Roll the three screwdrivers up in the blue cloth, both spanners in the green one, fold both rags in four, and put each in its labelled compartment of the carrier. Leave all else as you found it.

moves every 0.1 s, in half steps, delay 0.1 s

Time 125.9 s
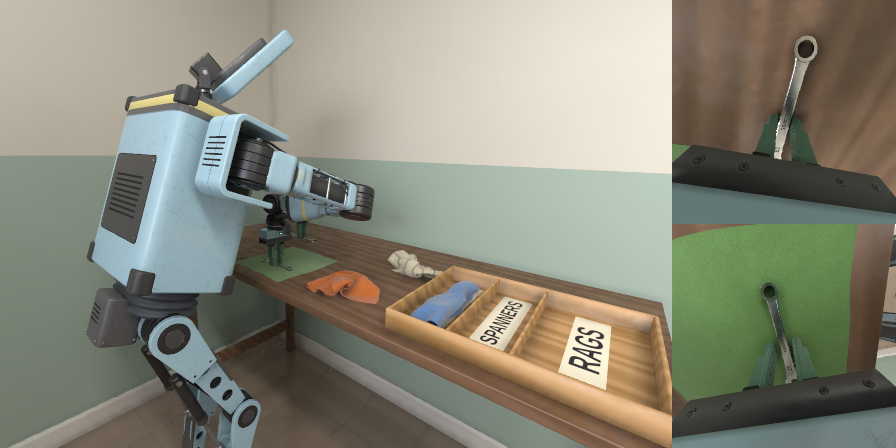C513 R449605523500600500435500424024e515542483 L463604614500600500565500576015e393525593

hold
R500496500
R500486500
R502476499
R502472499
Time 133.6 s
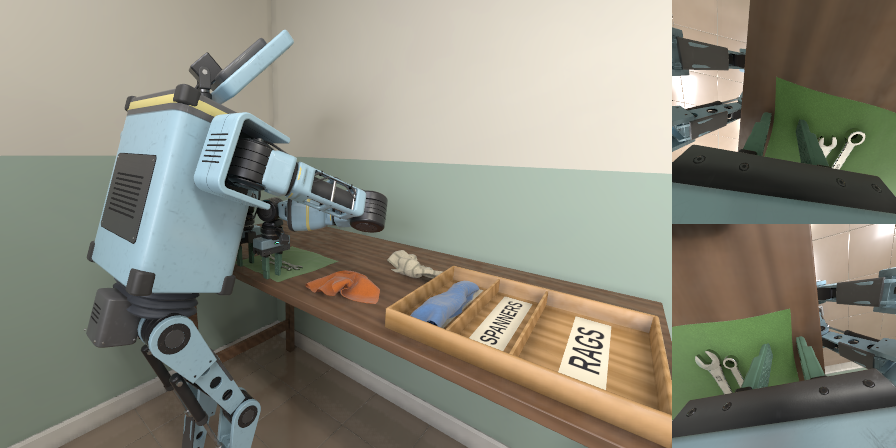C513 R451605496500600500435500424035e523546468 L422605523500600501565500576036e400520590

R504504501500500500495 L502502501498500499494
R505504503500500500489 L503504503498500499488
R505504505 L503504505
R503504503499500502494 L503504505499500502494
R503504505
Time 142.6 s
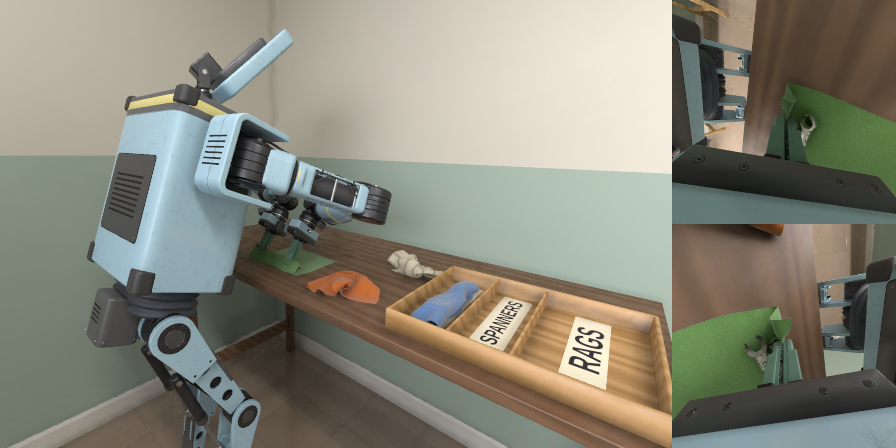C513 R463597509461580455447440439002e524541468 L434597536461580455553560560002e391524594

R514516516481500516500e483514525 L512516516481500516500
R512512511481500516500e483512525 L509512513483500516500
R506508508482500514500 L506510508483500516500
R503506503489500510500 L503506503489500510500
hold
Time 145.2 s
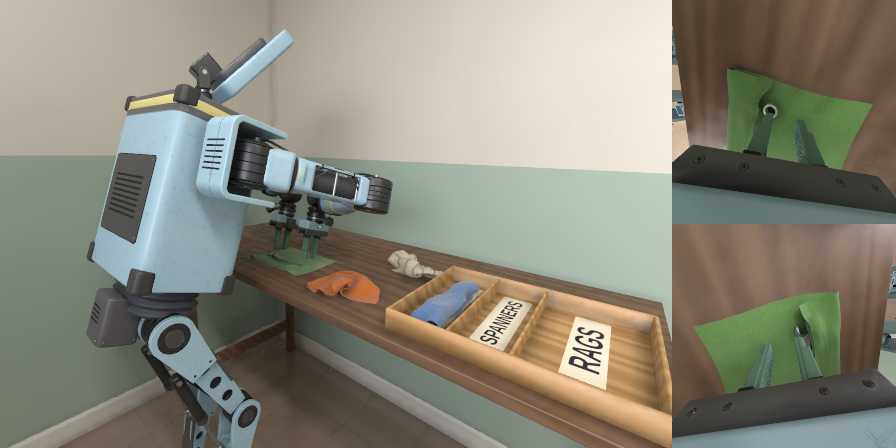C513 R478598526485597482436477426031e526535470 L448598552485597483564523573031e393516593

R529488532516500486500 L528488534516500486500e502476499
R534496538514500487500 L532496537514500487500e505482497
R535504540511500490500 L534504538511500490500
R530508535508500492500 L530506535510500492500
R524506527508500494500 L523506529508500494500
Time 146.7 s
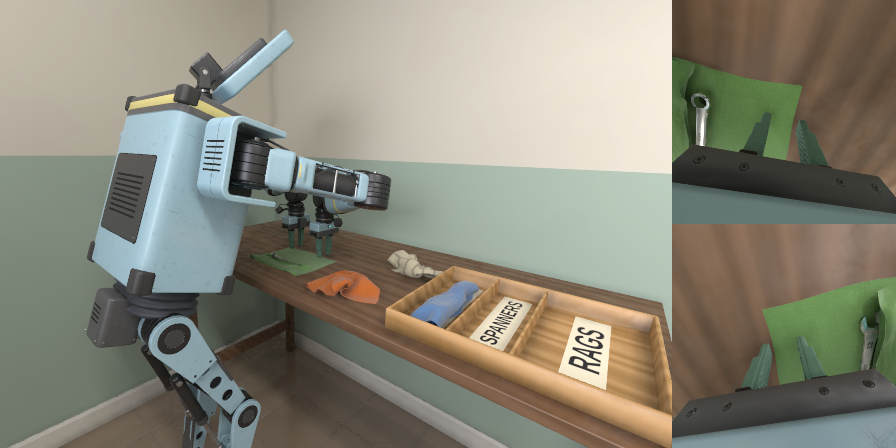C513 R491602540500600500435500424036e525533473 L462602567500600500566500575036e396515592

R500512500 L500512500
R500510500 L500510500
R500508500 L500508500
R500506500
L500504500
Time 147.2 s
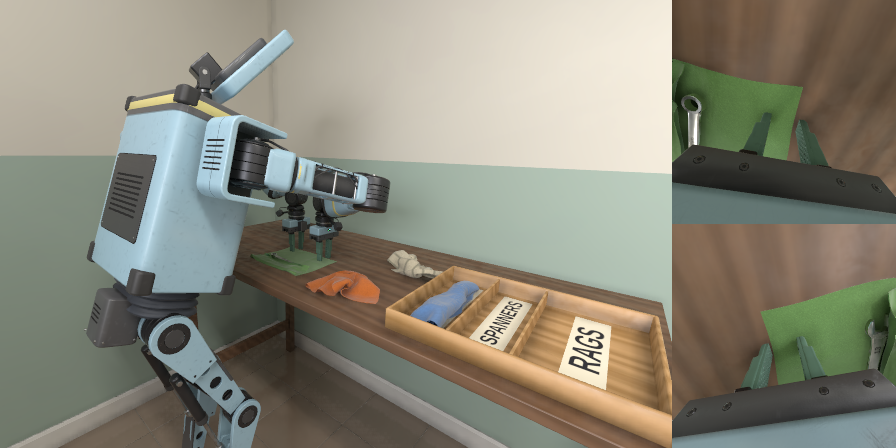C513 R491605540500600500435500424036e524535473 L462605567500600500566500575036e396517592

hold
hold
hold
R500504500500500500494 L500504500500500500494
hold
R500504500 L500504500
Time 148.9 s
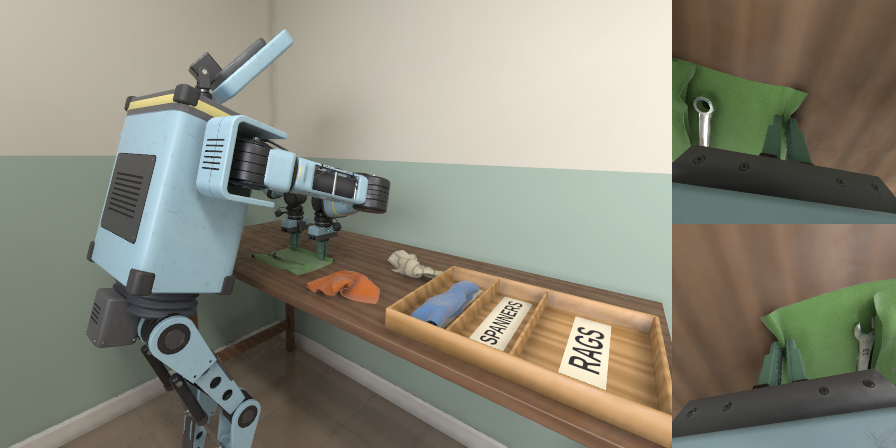C513 R490605539500600500435500424009e524535472 L461605566500600500565500576009e396517592

hold
hold
hold
R499504498
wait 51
R500500500 L498500499
R502496501 L500496500
R503494503 L501494502
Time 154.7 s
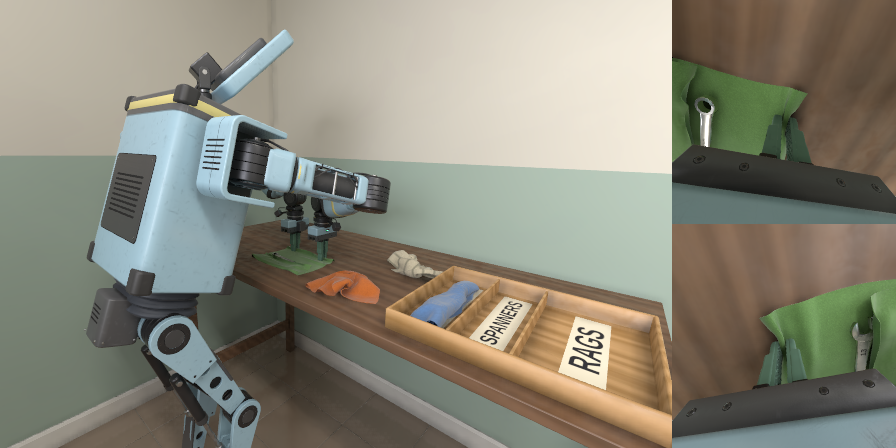C513 R489605539500600500435500424009e524535472 L461605566500600500565500576009e396517592

R505492505 L505494505e505490497
R508494508 L508494510
R513496514 L513496514
R519498522 L517498521
R525496529 L524498527
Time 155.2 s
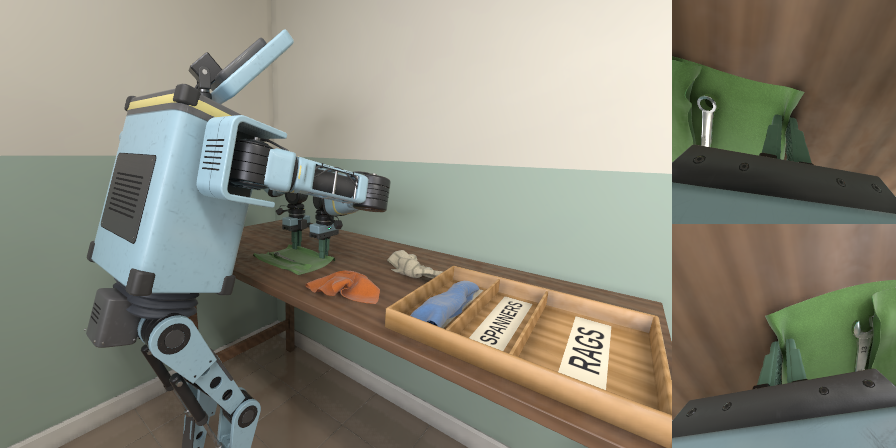C513 R491603541500600500435500424008e524534473 L463603568500600500565500576009e397516592

R529496532 L527498532
R528498534 L527498532
R527498532 L527498532502500501500
R524498527501500498500 L524500527
R520500520 L518500519
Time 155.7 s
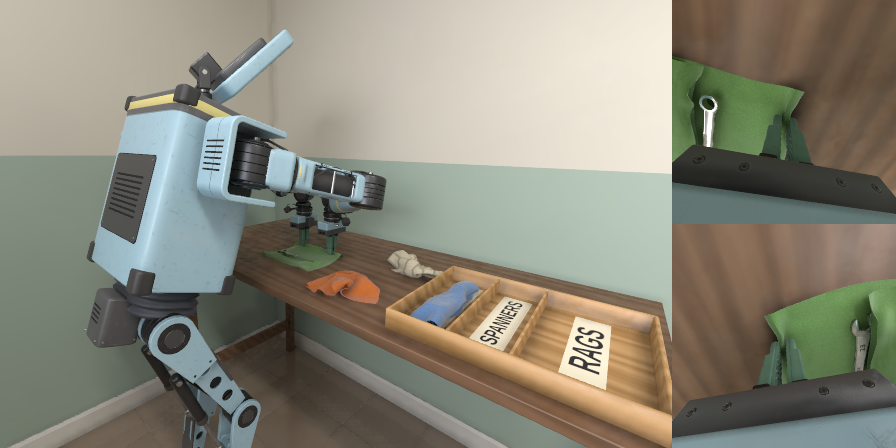C513 R498602550499600500435499424008e522534478 L470602576500600500565500576009e400518590

R512500516 L511500513
R506500508 L504500507
hold
hold
hold
R500498500 L500498500
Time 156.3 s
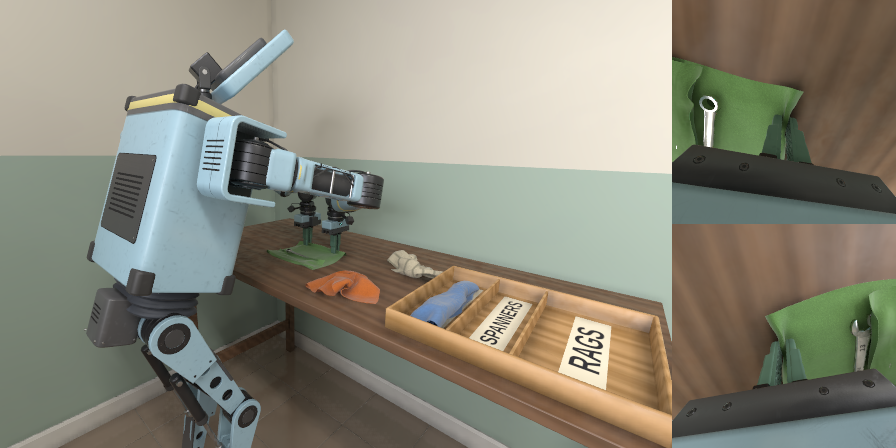C513 R501602553500600500435500424008e521534480 L472602579500600500565500576009e401519589

R497486497503500497500e508486494 L499484498503500497500
R494470492505500495500e514478487 L494470492505500495500e490468508
R489464487507500496500e515478483 L489466487506500493500
R488466484507500496500 L488466484506500493500
R486470482506500493500 L486468484507500496500
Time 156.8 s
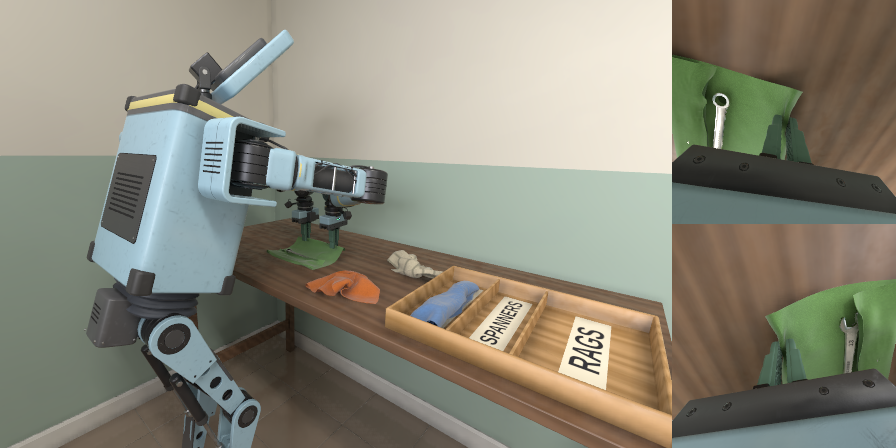C513 R500595551503600504435506424008e523530477 L471596577504600504565494576008e399513590

R482470481506500493500 L484470481508500494500
R479470476508500494500 L479470476508500494500
R474470473508500494500 L477468471508500494500
R471470468508500492500 L471468468508500492500
R468472463508500492500 L468472465508500492500e482464504
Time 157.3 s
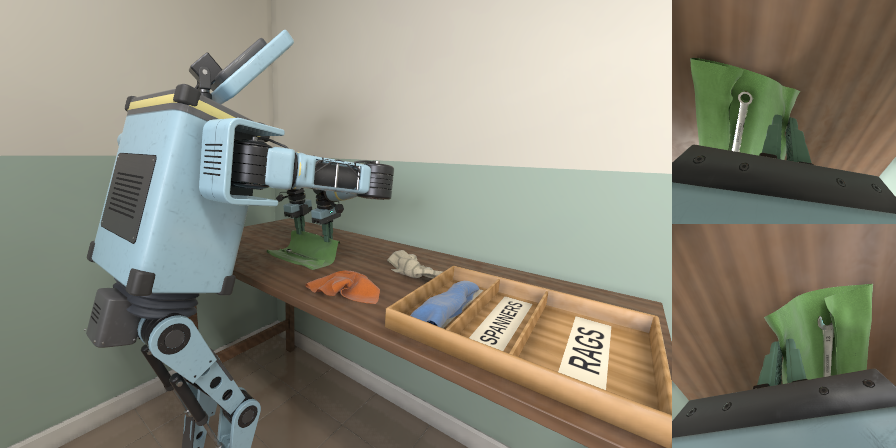C513 R494587544510599512435515425008e527526472 L465587571510599512565484575008e394505592

R467478460510500492500 L467478460508500492500e490468499
R466486462510500494500 L467484460508500492500e492474498
R466496462508500494500 L468494463508500492500
R466504462508500492500 L468504463508500492500
R466510462508500492500 L468512463508500494500
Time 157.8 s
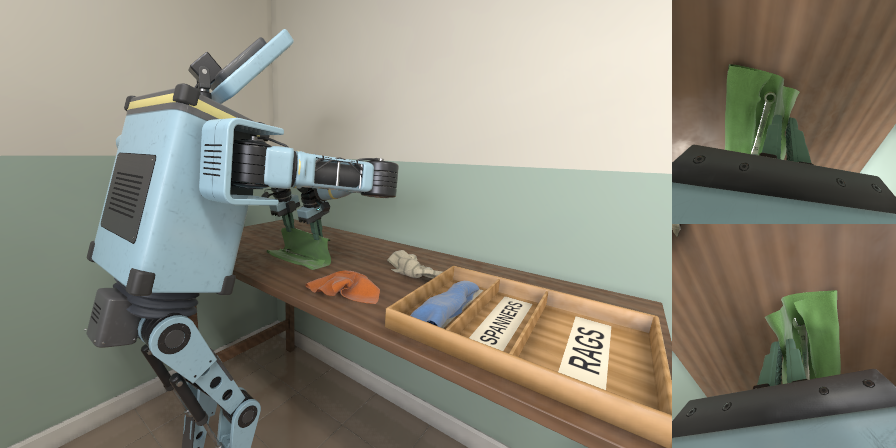C513 R485583534518596521437527427008e529524468 L456583560518596520563473573008e391498593

R468514463508500494500 L468514463508500494500
R470518465508500494500e497512503 L470516463508500492500
R473518468508500492500 L472518466508500492500
R474520473508500492500 L475522471508500494500
R476526473506500493495 L478526474508500494500e528518489
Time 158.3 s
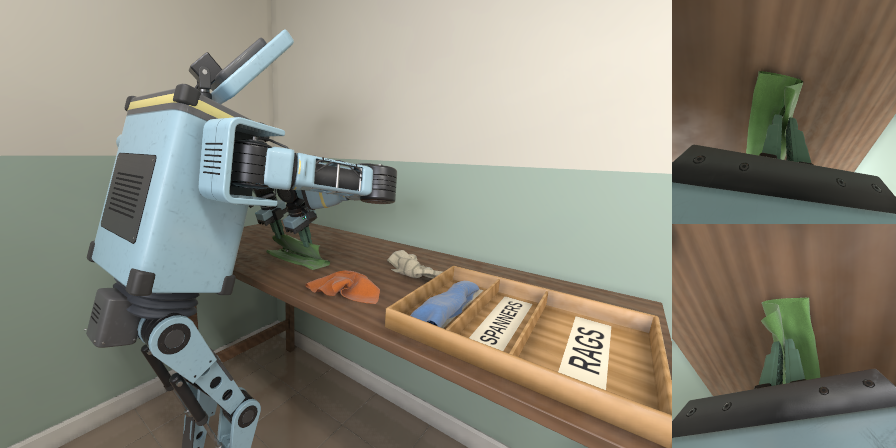C513 R477588524525593529439538430006e528528468 L448588551525593528560462570008e394500591

R479530476505500495500 L481528477508500494500
R481532477505500495500 L481530478507500496500
R483528479508500494500 L483528479505500495500
R482524481508500494500 L483526479506500493500
R484518481 L482520481
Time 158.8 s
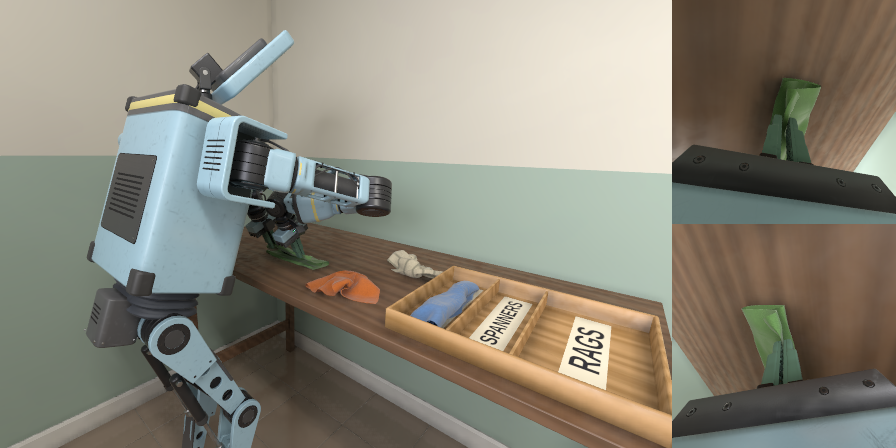C513 R471595518530589535442546433002e526536470 L442595545530589534558455568008e402507588

R484514481502500499500 L484514481502500499500
R484512483 L486510482502500499500
R484512483501500498500 L484512481
R486510484e491510510 L486510484502500499500
R488508484502500499500 L489508487
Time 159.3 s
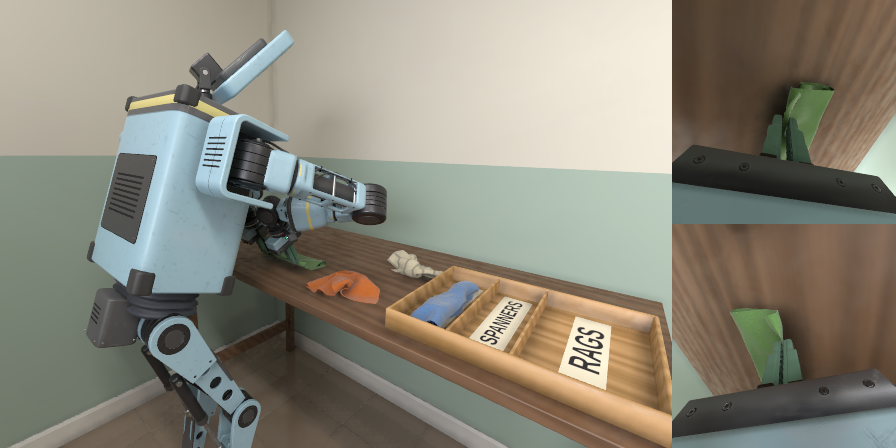C513 R467599513532588536443548434002e523542471 L438599540532588537557452566008e406514586

R492506490502500499500 L490506489
R496504493501500498500 L493504494501500498500
hold
R498500499
hold
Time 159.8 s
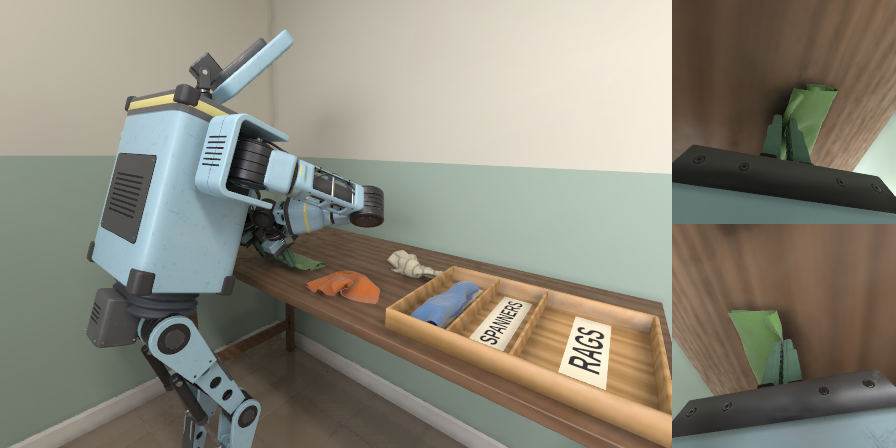C513 R465600511533587538443550434002e522543472 L436600538533587538557450566008e408517584

hold
hold
R500502500495500505510 L498502499495500505505
R499504498489500510518 L497504497489500512512
R497504495487500511500 L497504497486500513500
R495504495486500513500 L495502495486500513500e487486509
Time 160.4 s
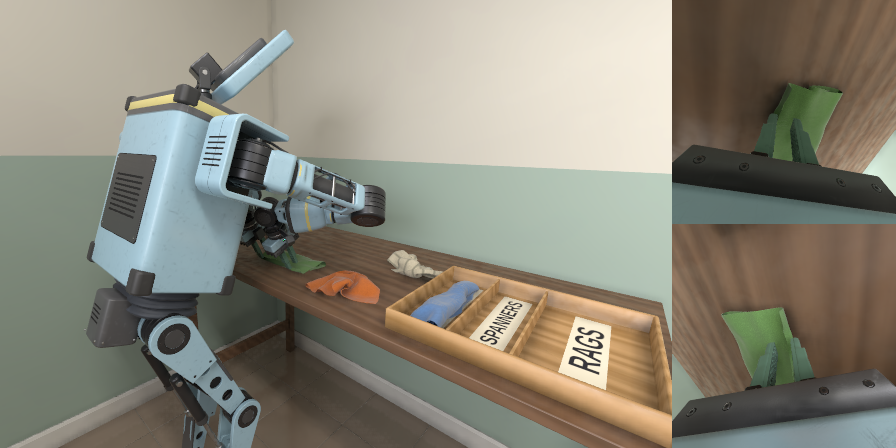C513 R465601511529590533441544432020e522543471 L436601537528590533559457568020e406516585

R490502489483500516500 L492502490484500514500
R486502484479500517500 L488502484481500518500
R481502478478500519500 L481502478478500519500
R479502478478500519503 L479502476477500519503
R484502481478500519500 L482504481478500519500
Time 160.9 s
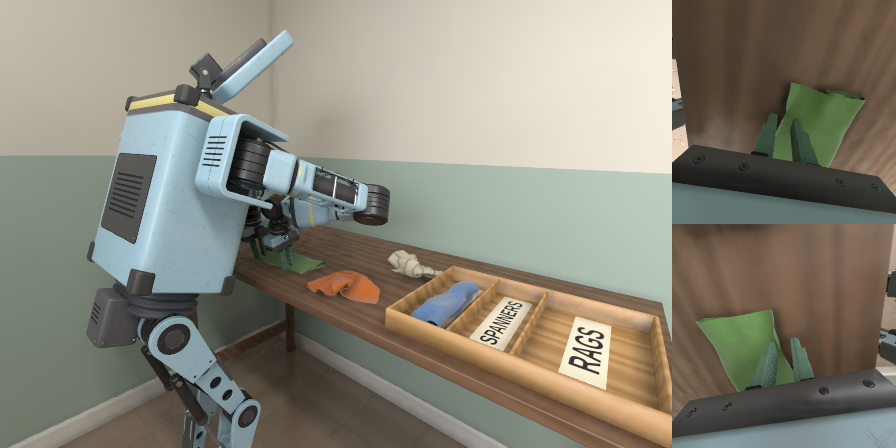C513 R461602507514598516436521426021e524542468 L432601533513598516564479574020e402514589

R489498487479500517513 L487500486481502518514
R496482493484500512500e507480498 L495484495484500512500
R501466502492500508514e508470502 L501468502490500508514
R506456508495500505500 L506456508495500505500
R511454513495500503510 L509452513495500505503
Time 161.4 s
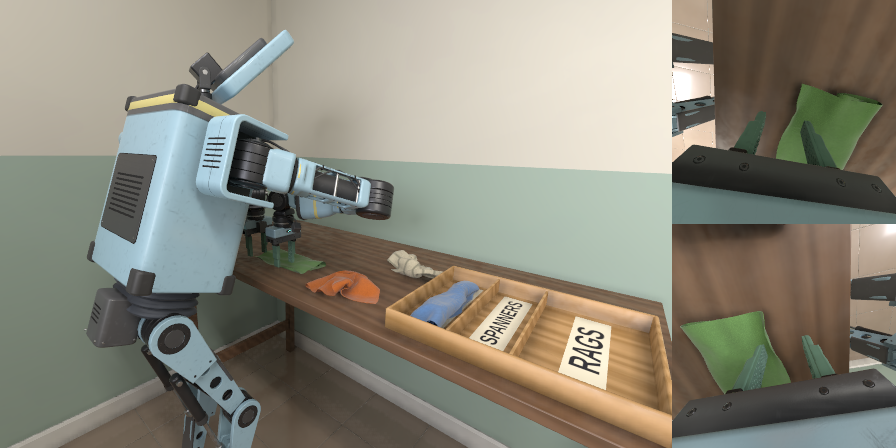C513 R460597505501600502435502424050e526538467 L431597531502600502565498576050e396511592

R512466526 L510456525496500501500
R512482542498500501510 L506468539497500497500
R512488563 L502474554497500495500e443474520
R513490578500500500510 L499476566497500495505
R512492582 L496478569497500497500
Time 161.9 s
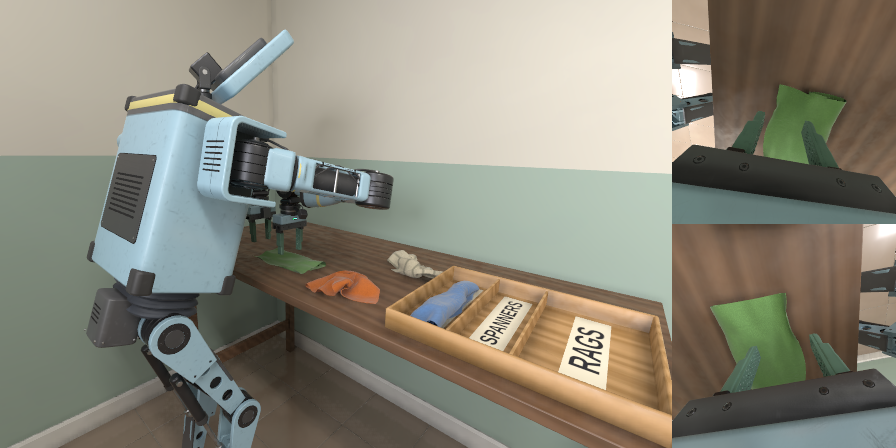C513 R463589516500600499434500425076e526532471 L432587541503600498565500576057e386503596

R509494577500500500510 L495484565497500497500
R507494562 L497488551497500495500
R503498542 L497492534497500495500
R503500519 L497496518
L500498506500500500503
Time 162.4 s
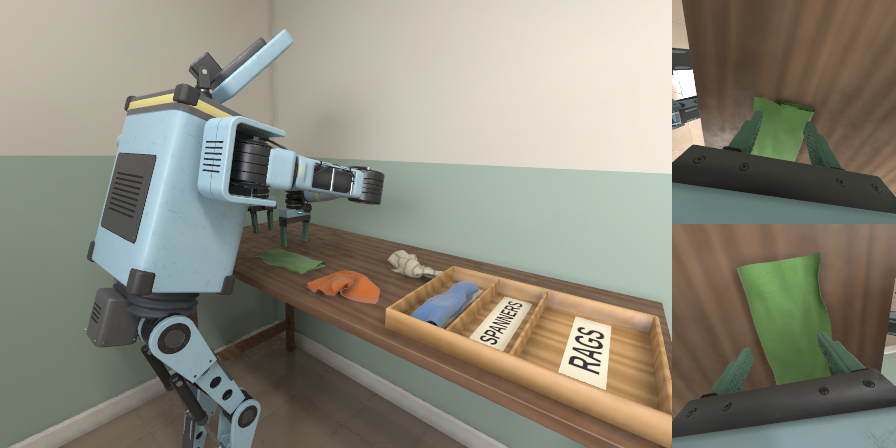C513 R465588533500600499434499424090e521531480 L431583555507600494565500576058e369501600

R502500501
R500500500
hold
hold
hold
R495522511
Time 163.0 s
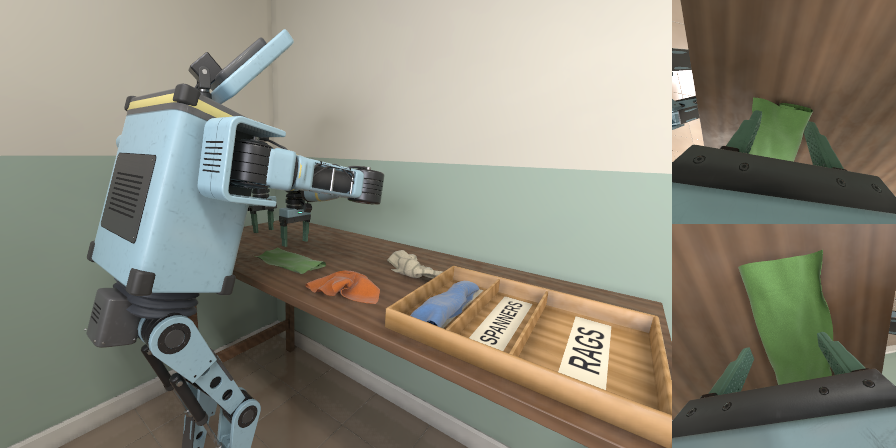C513 R465588533500600499434499424090e521530480 L431583555507600494566500576061e369501600

R490544522500500500497
R488548522
R492540514
R496534507
R499530502
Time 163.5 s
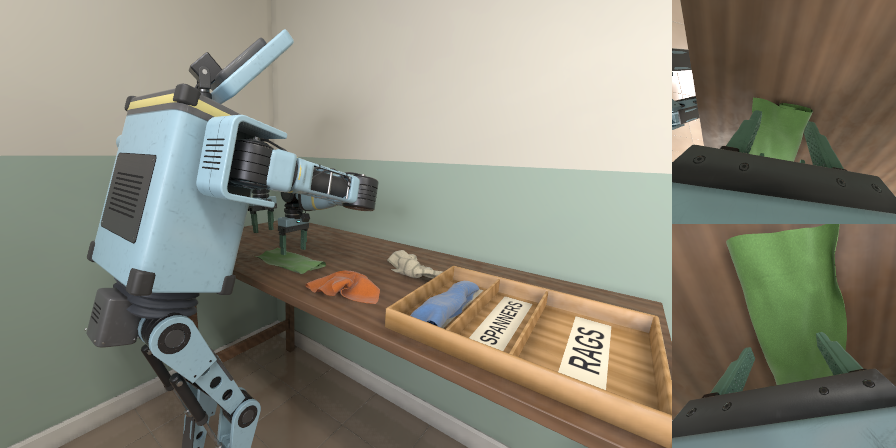C513 R463598537500600499434499424087e518536483 L431583555507600494566500576061e369501600

R500526500e498506499
R500522500
R500516500
R500512500
hold
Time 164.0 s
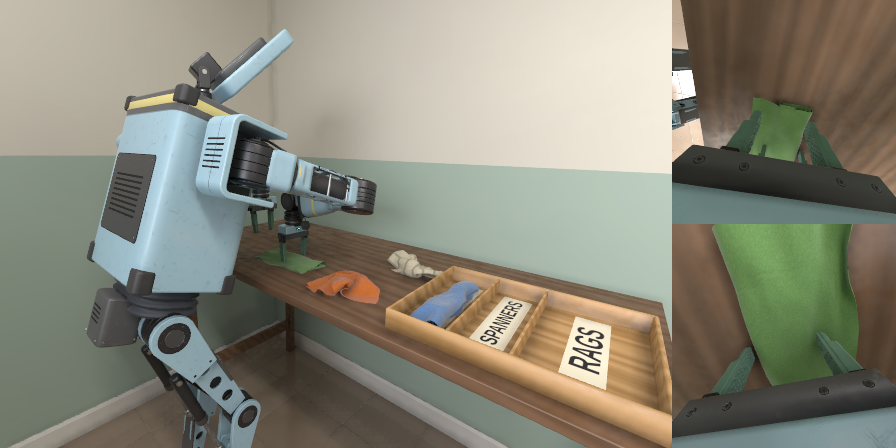C513 R463604537500600499434499424087e517538483 L431583555507600494566500576061e369501600

hold
R498500499502500501494
hold
R500500500500500500494
hold
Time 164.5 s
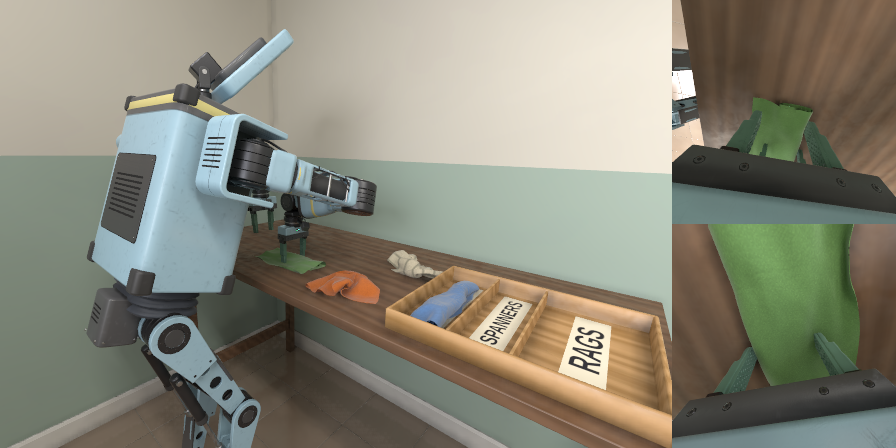C513 R463605537500600500434500424075e517539483 L431583555507600494566500576061e369501600

R502500501500500500497
hold
hold
R500500500500500500494
hold
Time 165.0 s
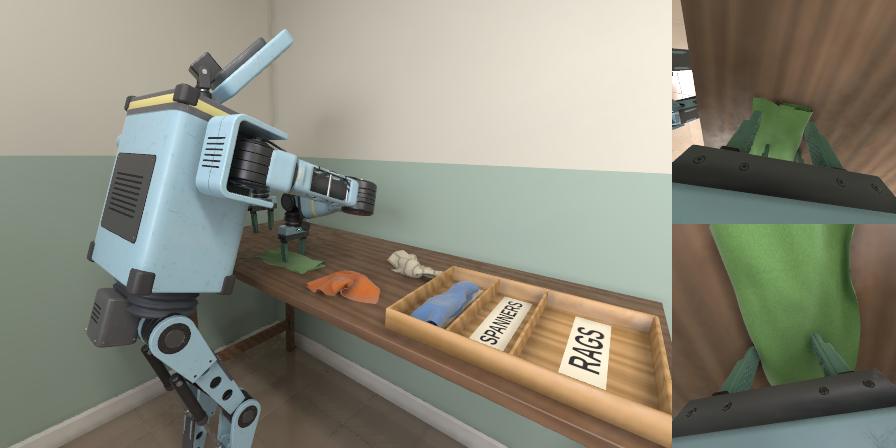C513 R463605537500600500434500424066e517539483 L431583555507600494566500576061e369501600

R500500500500500500494
hold
R500500500500500500497
hold
R500500500500500500494
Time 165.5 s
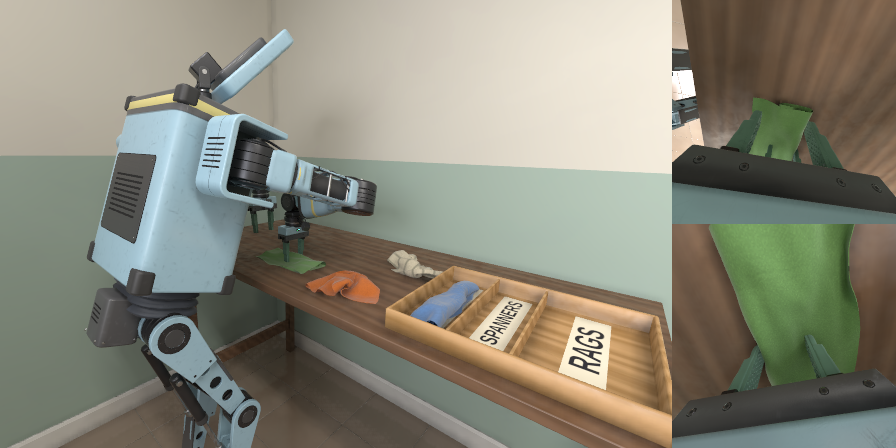C513 R463605537500600500434500424057e517539483 L431583555507600494566500576061e369501600

hold
R500500500500500500494
hold
R500500500500500500497
hold
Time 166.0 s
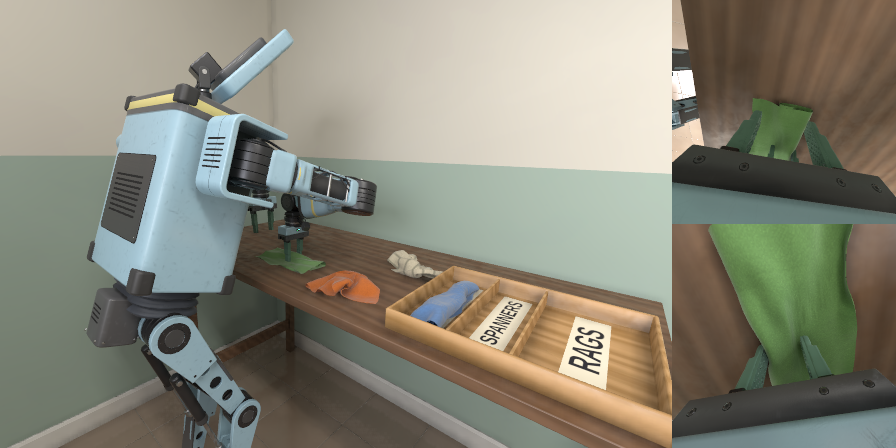C513 R463605537500600500434500424042e517539483 L431583555507600494566500576061e369501600

R500500500500500500494
hold
R500500500500500500494
hold
hold
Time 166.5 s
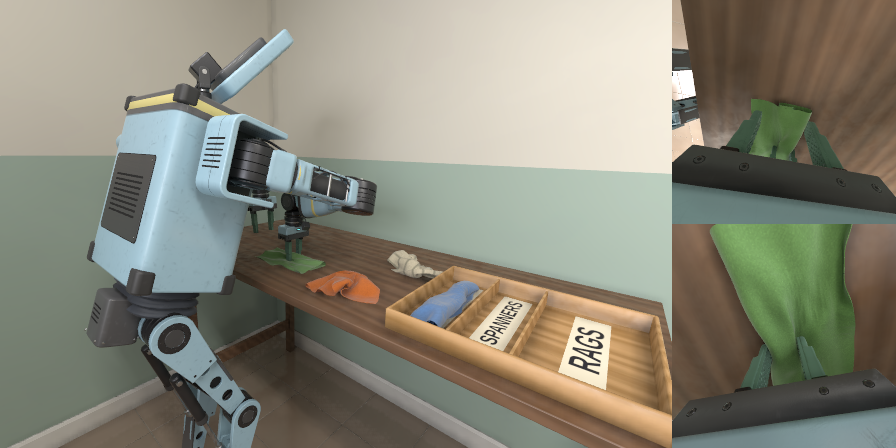C513 R463604537500600500434500424036e517539483 L431583555507600494566500576061e369501600

hold
hold
hold
hold
hold
hold
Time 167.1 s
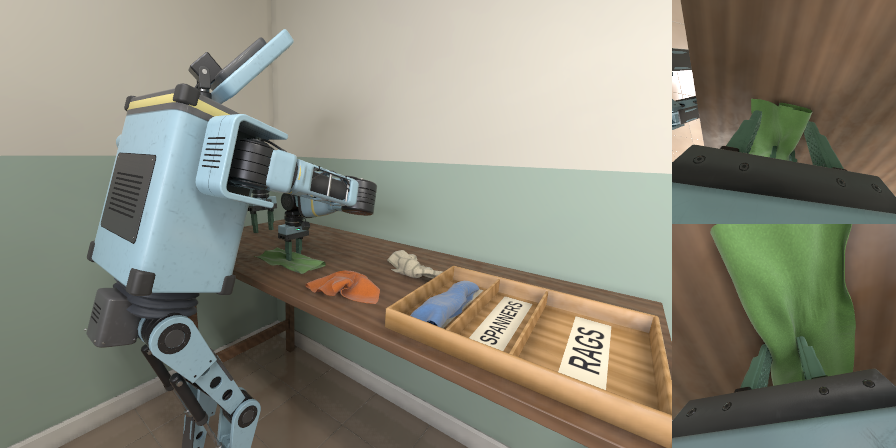C513 R463604537500600500434500424036e517539483 L431583555507600494566500576061e369501600

hold
hold
hold
hold
hold
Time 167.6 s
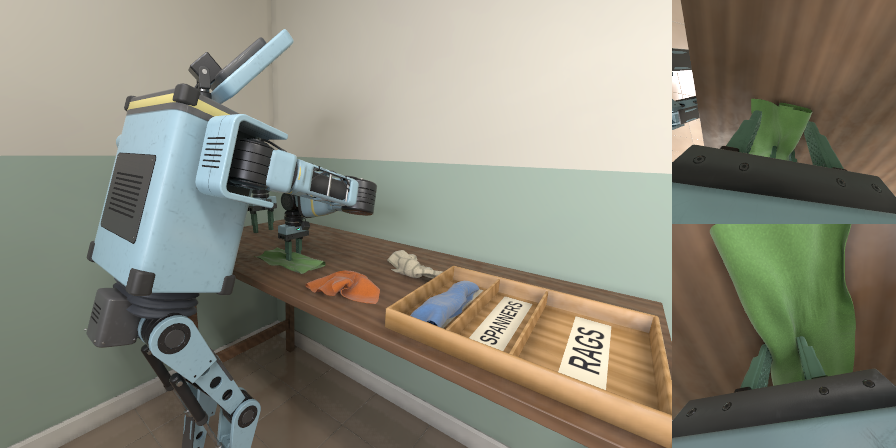C513 R463604537500600500434500425036e517539483 L431583555507600494566500576061e369501600

R500500500
R501496498
R501492498
R500490500500500500494
R499484502
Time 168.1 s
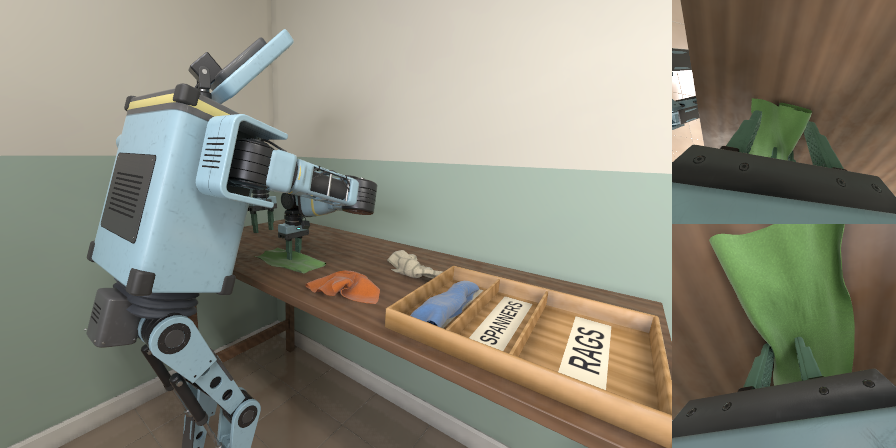C513 R463603537500600500434500424031e517538483 L431583555507600494566500576061e369501600

R498484499
R500490500500500500494
hold
R500500500500500500494
hold
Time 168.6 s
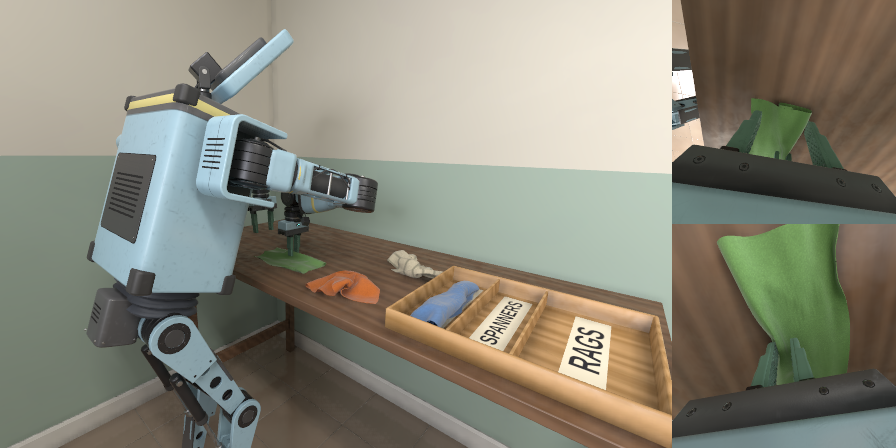C513 R463600537500600500434500425019e517537483 L431583555507600494566500576061e369501600

R500500500500500500496
R500500500500500500507
hold
R502498499500500500532
R503496497
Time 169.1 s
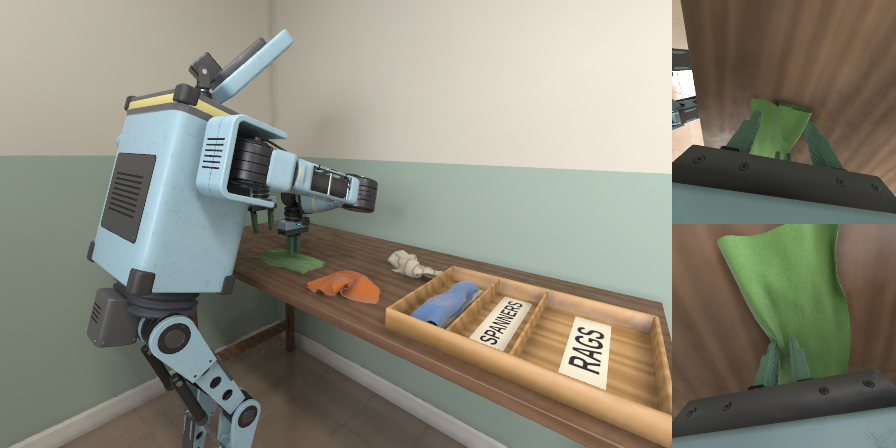C513 R463600537500600500434500425020e517537483 L431583555507600494566500576061e369501600

R505494497500500500518 L502500501500500500506
R510492492 L509504498
R519486484501500502512 L518510494502500501508
R529480475 L534516490501500502500
R540476467501500502512 L547520487501500502506
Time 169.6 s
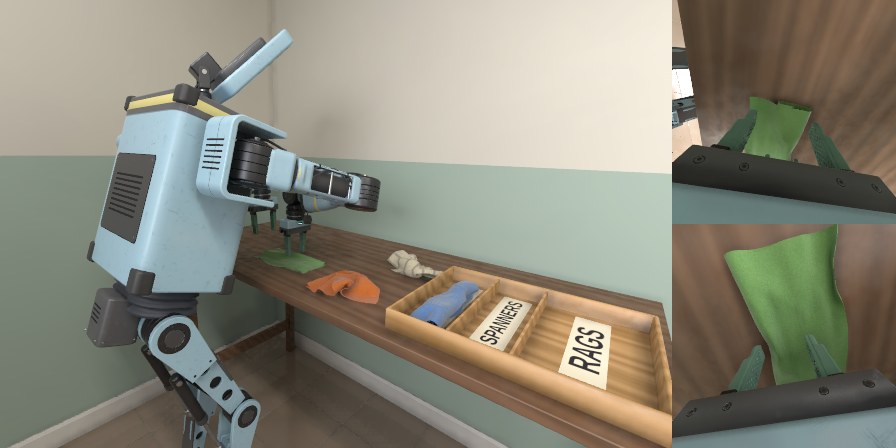C513 R465598535499600501434500425064e520535480 L433584555506600495566500576075e371502600

R545474464503500503500 L551524486501500502500
R542476466503500503512 L549524486501500502507
R534480474 L538518489
R523486481501500502500 L527512493502500501500
R511492490 L515506498
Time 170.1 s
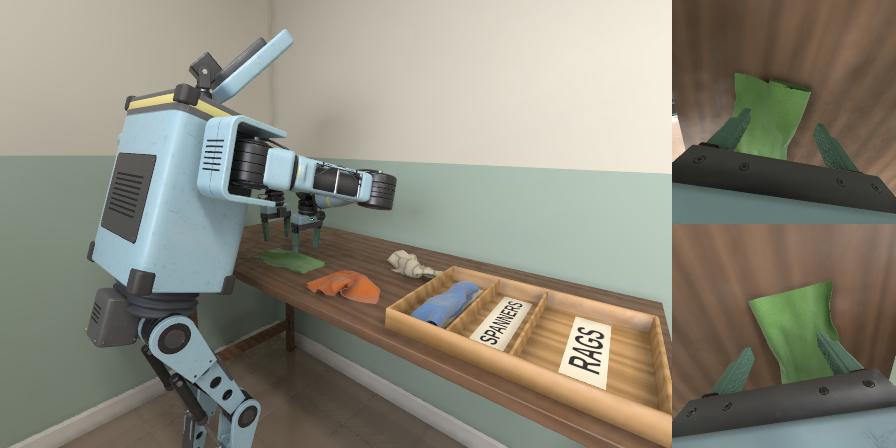C513 R476591526497600503434500425088e528532467 L446590551504600496566501576088e386506596

hold
R500500500 L500500500
hold
R500504500 L500502500
R498518499 L501516498e507504498
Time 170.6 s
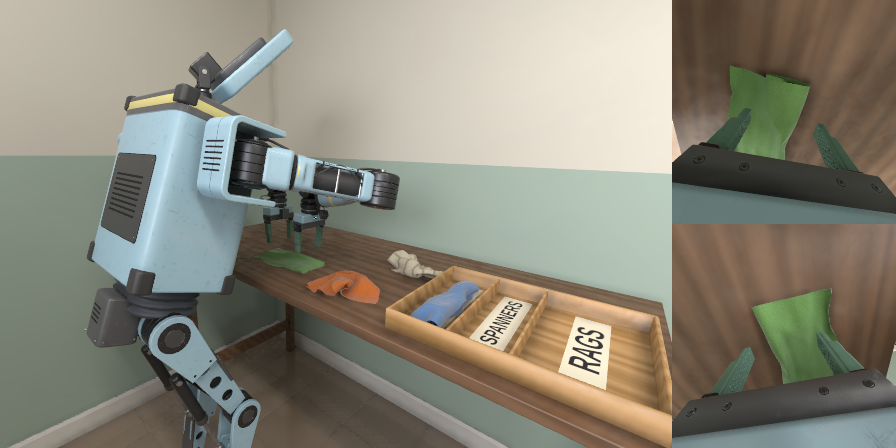C513 R477590525496600504434500425088e529531464 L448590551504600497566500576088e388507595

R498534501 L502534494e514514495
R498538501499500498500 L502540492501500502500
R495536503 L502536494
R496532501 L501530496
R498526499498500499500 L501526496
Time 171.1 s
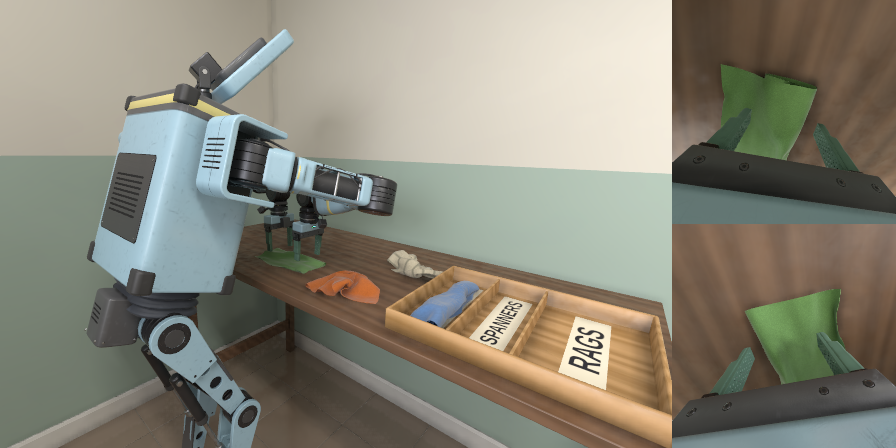C513 R477599526497600503434500425088e527535465 L448599550503600497566500576088e391511594

R498520499 L501522498
R500518500e499502504 L500518500
R502516501 L499514502
R499512502 L500512500
R500510500 L500510500
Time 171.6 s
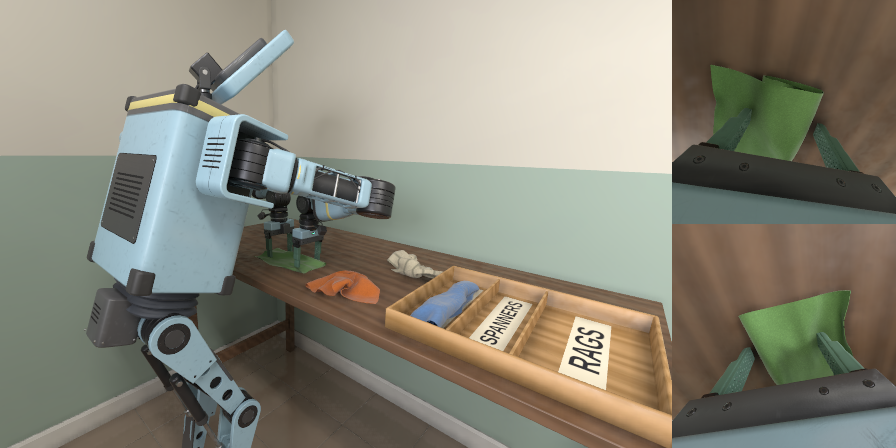C513 R477604526497600502434500425088e527537466 L448604550503600497566500576088e392515594

R500506500500500500492 L500506500500500500492
R501504498 L498504499
R499504498500500500491 L499504498502500501492
R497504495500500500492 L497504497
R494504492500500500491 L495504495500500500492
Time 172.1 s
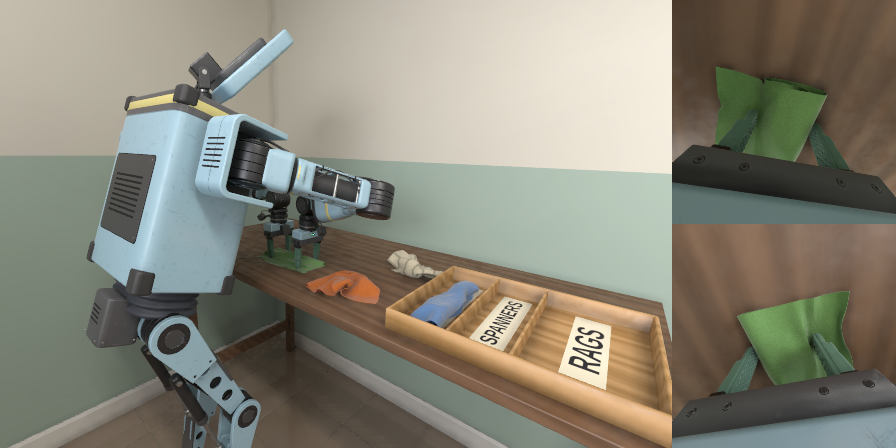C513 R476605525497600502434500425073e526538466 L448605549502600498566500576072e393516593

R494504492500500500492 L494504492
R494504492500500500491 L494504492501500498492
R494504490 L492504492
R494504490501500498491 L493504494500500500492
R496504493
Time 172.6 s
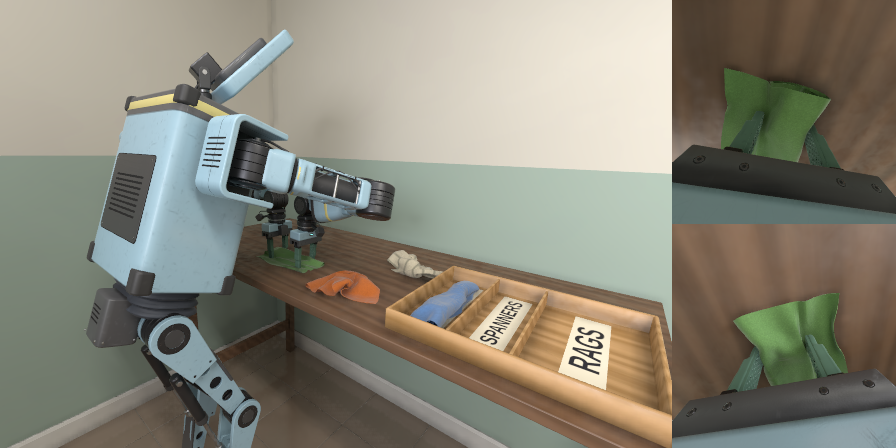C513 R475605524497600502434499425052e526538466 L447605547503600497566500576050e393516594

R497504495 L497504497
hold
hold
R499504498500500500491 L498504499500500500491
hold
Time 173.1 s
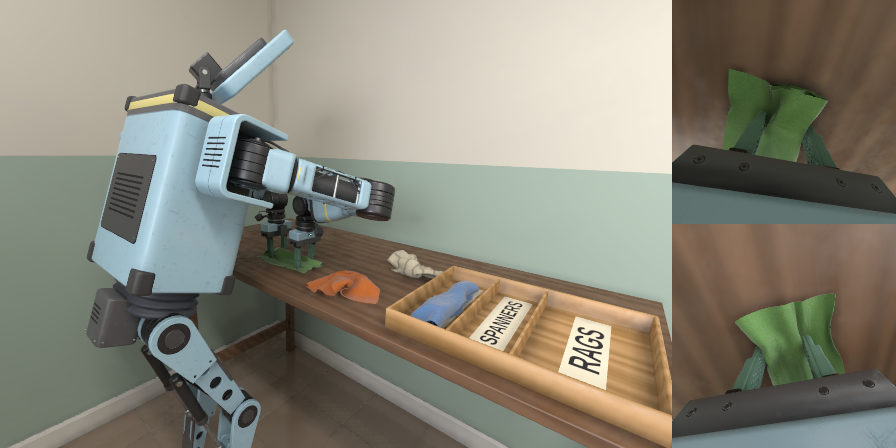C513 R474605523498600502434500424049e526538466 L446605547502600497566500575046e393516594

L500504500502498501491
R500504500 Le505494497
R500504500502500501491
L499504502501498498500
hold
